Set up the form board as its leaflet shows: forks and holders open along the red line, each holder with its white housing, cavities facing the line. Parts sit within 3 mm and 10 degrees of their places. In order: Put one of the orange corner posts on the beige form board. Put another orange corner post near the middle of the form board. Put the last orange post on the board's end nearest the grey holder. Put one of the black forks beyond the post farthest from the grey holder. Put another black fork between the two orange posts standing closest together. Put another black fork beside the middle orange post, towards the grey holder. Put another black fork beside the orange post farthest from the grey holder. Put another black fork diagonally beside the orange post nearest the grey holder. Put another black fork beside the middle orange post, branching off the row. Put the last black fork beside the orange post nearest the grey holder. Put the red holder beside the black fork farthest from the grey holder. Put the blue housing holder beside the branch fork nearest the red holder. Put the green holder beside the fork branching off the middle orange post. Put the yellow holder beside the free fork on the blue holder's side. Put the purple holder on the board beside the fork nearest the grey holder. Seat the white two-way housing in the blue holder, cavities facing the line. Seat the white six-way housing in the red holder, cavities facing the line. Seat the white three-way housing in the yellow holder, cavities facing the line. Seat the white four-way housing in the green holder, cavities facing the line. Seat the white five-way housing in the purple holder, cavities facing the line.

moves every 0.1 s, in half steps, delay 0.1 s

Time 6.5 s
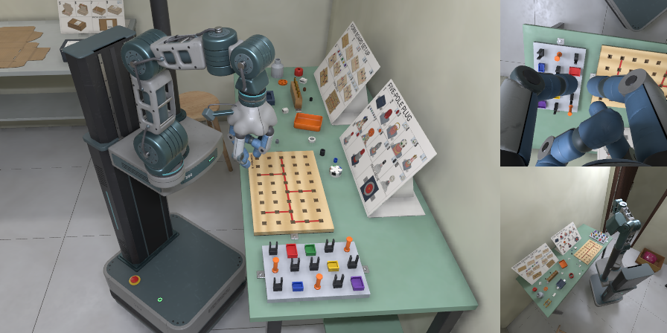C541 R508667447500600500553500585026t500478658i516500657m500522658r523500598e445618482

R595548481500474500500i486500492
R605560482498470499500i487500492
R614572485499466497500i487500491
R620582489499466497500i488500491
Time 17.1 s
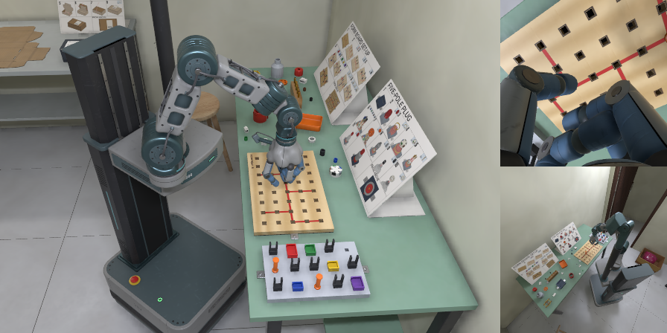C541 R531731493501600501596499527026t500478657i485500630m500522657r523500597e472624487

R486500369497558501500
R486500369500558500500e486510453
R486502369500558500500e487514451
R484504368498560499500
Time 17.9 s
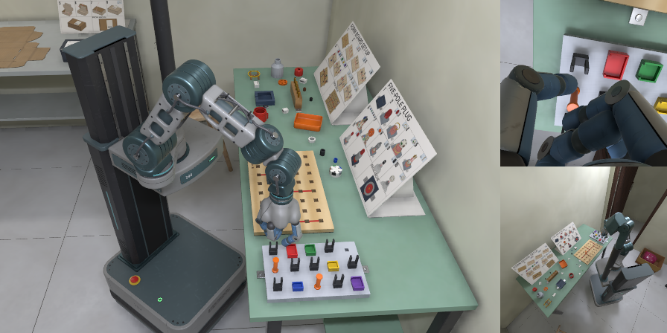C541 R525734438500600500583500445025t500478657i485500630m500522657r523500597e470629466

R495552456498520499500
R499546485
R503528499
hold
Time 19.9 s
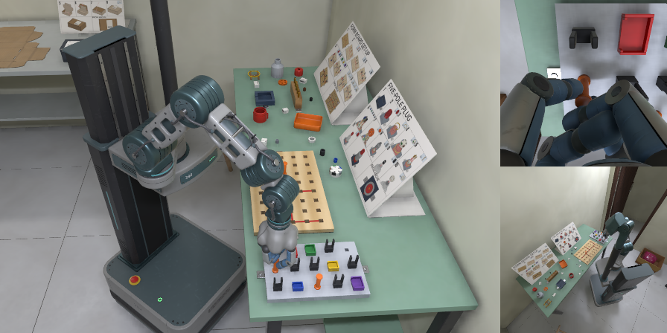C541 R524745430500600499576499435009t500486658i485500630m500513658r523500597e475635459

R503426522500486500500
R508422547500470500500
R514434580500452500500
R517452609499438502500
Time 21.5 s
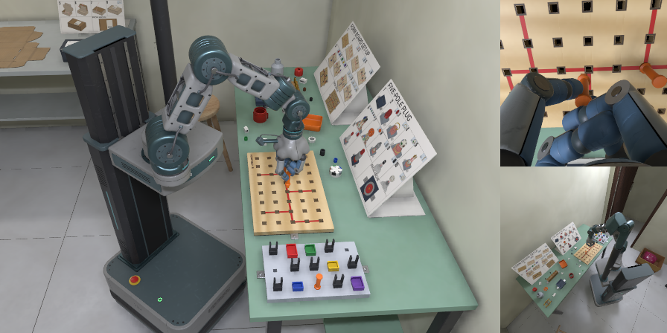C541 R537736508500600499566500575009t500486658i485500630m500513658r523500597e480627492

R499526502
R501508498
hold
hold
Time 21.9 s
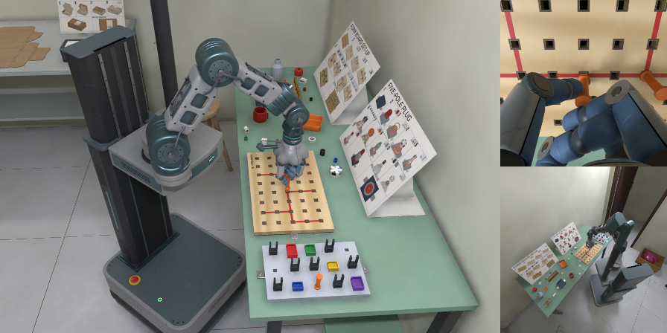C541 R537741509500600500565500576009t500486658i485500630m500513658r523500597e483629494

R500500500
hold
R502500501
hold
R502502501
R500506500
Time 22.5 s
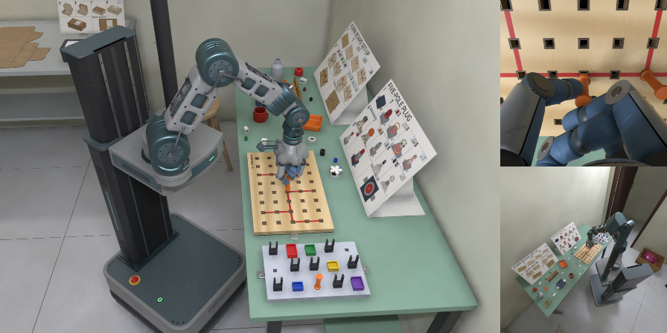C541 R537741509500600500565500576009t500486658i485500630m500513658r523500597e484629494

R500508500
R500508500
hold
R500502500
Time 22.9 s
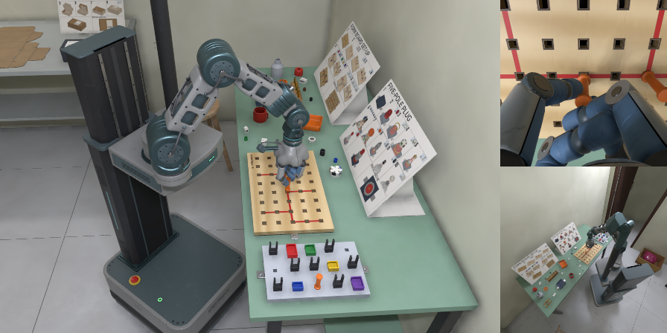C541 R537742509500600500565500576009t500486658i485500630m500513658r523500597e484629494

hold
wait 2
R500504500
R500510500
R498514499
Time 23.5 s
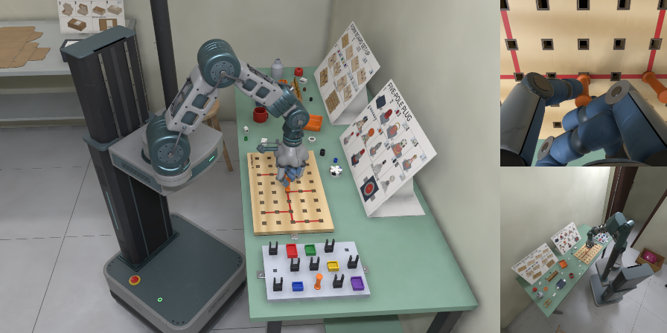C541 R537743509500600500565500576009t500486658i485500630m500513658r523500597e485630494

R498512499
R500506500
hold
hold
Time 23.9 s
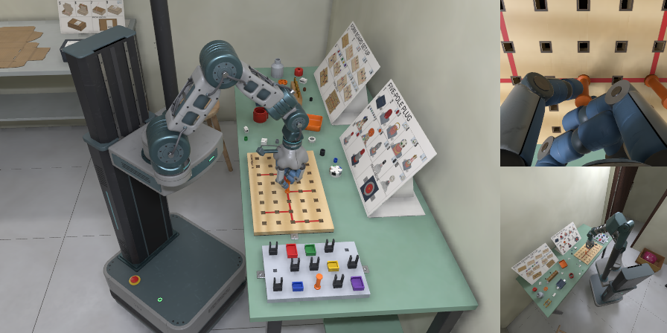C541 R537745509500600500565500576008t500486658i485500630m500513658r523500597e486630495

Rt500491499m500506500
Rt500491498
Rt500491498m500506500
Rt500495500m500506499
Rt500500501m500505499
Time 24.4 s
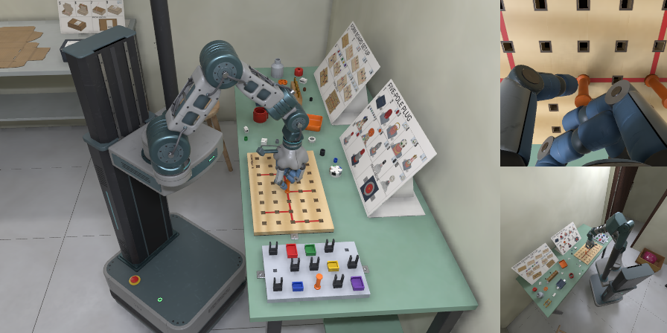C541 R537745509500600500565500576022t500477656i485500630m500518658r523500597e486631495

Rm500503500
hold
Rt500501500
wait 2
R501476496
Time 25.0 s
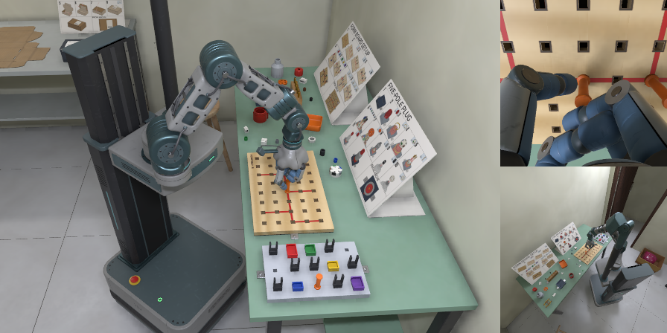C541 R537745509500600500565500576026t500477657i485500630m500522658r523500597e486631495

R502452488500504500500
R506444458500520500500
R512448426500538500500
R518462401500550500500
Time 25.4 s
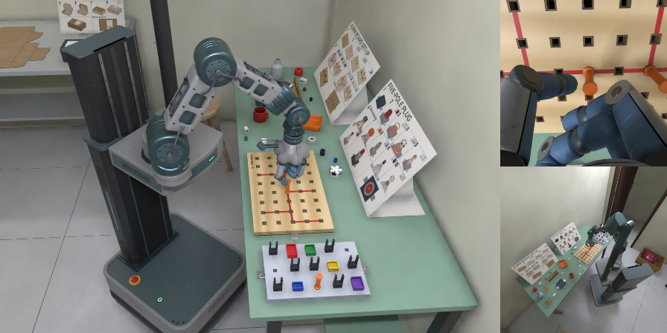C541 R537737505500600500570500572026t500477657i485500630m500522658r523500597e482628492

R518478388500556500500e492508455
R520490382500558500500
R521496380500558500500
R521500380498558499500
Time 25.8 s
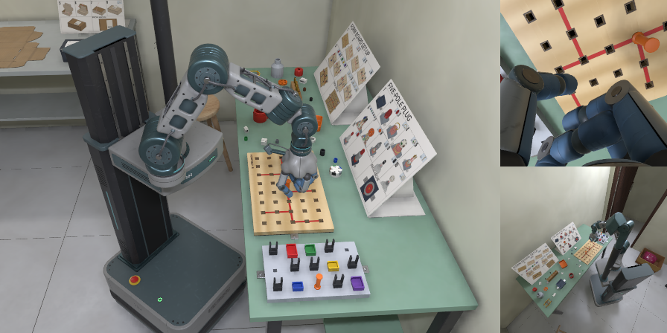C541 R541731482501600500592499539026t500477657i485500630m500522658r523500597e480628482

R521502380498558499500
R521500380498558499500
R521500380500558500500
R522502383500558500500
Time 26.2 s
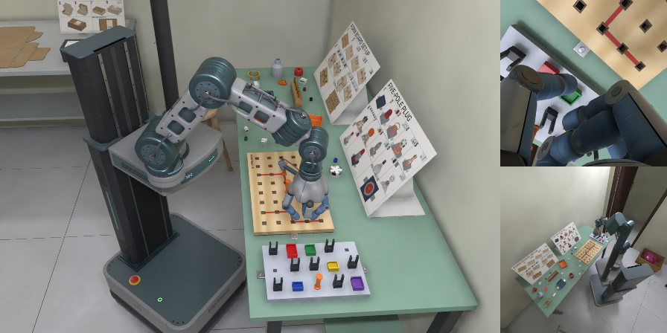C541 R545731457500600500600500497026t500477657i485500630m500522658r523500597e484632472

R520506382498558499500
R519514384498556499500
R519524391498554499500
R517538411498544499500
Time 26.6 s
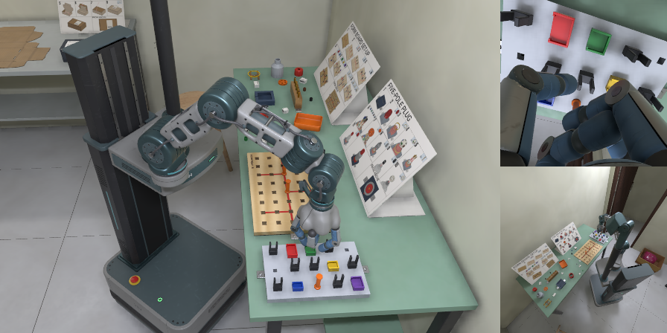C541 R550733432500600500589500455026t500477657i485500630m500522658r523500597e490640461

R512548437498530499500
R507548466498516499500
R504540489
R500524500
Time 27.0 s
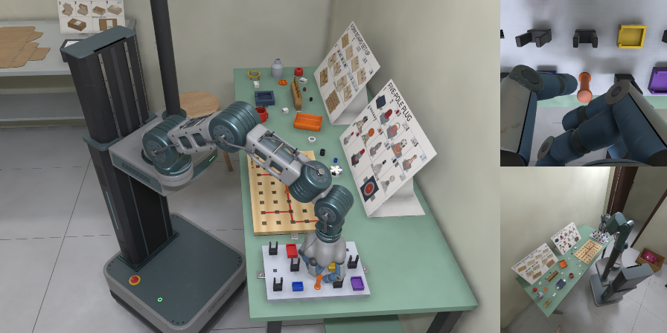C541 R552742417499600500576501435026t500477657i485500630m500522658r523500597e497649453

R499508502
hold
hold
hold
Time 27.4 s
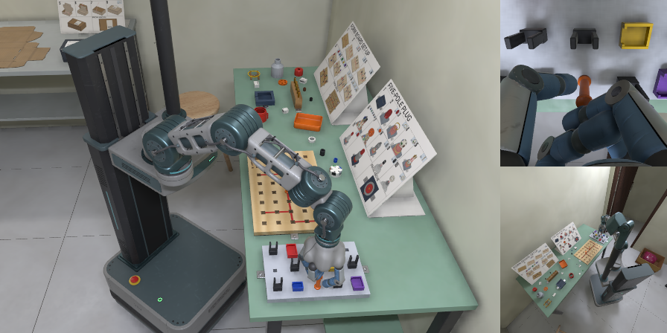C541 R552745417500600500576500435026t500477657i485500630m500522658r523500597e497650453

Rt500509500m500494500
hold
Rt500507500m500494500
Rm500495499
Rm500497500
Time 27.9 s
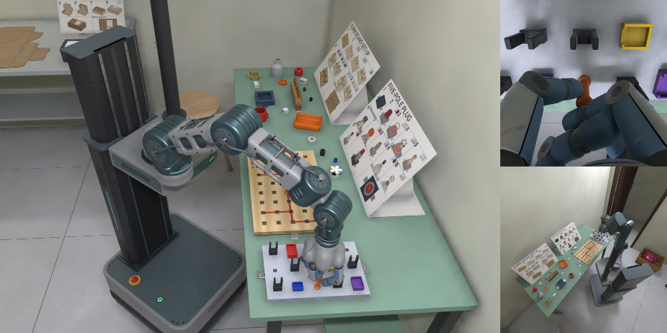C541 R552745417500600500576500435012t500486657i485500630m500517658r523500597e497650453

Rm500497499
Rt500501500m500495499
Rt500502500m500494499
Rm500493499
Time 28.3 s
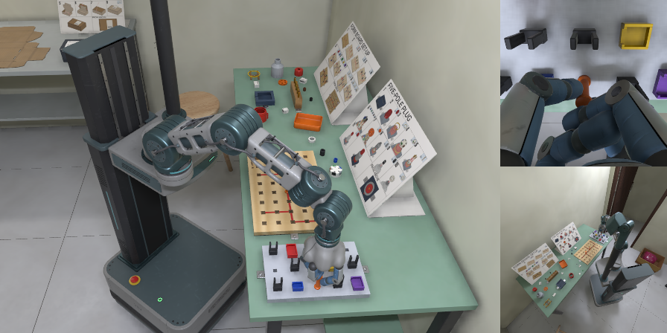C541 R552745417500600500576500435010t500486658i485500630m500515658r523500597e497650453

Rt500503499
Rt500504498m500494498
hold
hold
R499478502e489494503
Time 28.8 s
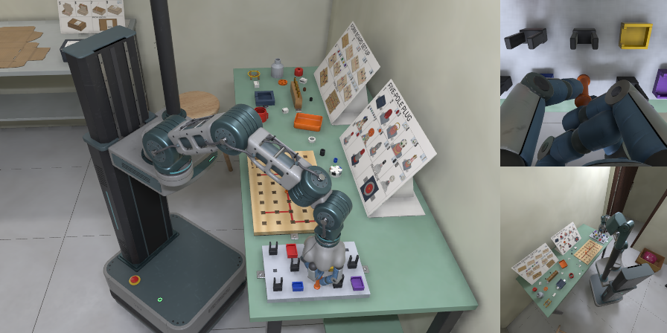C541 R552745417500600500576500435008t500486658i485500630m500513659r523500597e497650453

R499454508
R494432525
R489424547
R482430574500500500500
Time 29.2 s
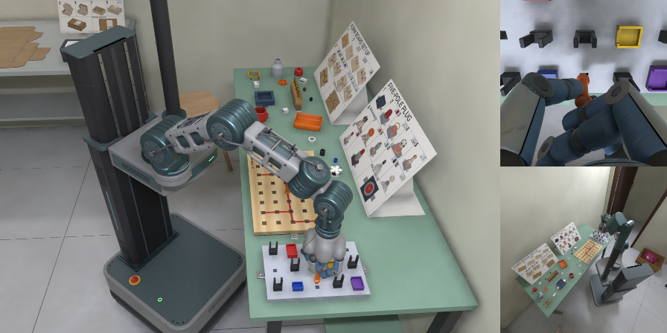C541 R552736419500600499576500435008t500486658i485500630m500513659r523500597e494646455

R477446594
R476468610
R474486616
R474498618
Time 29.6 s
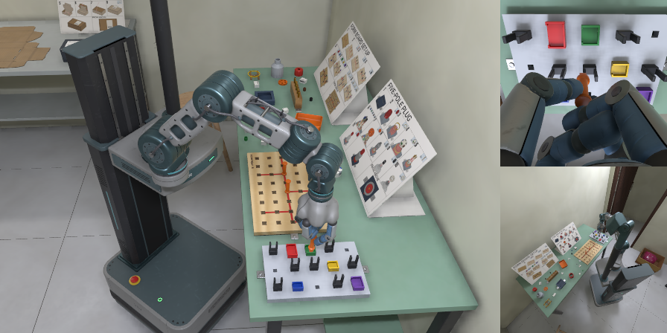C541 R548725438500600499576499435008t500486658i485500630m500513659r523500597e486634466

R474508616
R474522611
R476534604e487494534
R482548580
